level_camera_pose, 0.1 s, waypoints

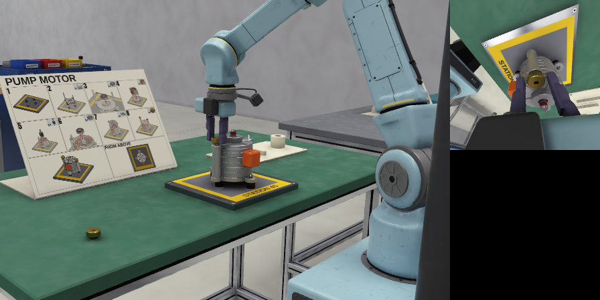R -3 245 1175, 0 100 0, -65 0 76, 33. Camera 382, 1 23 97, 100 -2 0
R499561544500600500435500576033

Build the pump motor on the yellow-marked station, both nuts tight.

R500561545500600500407500536033
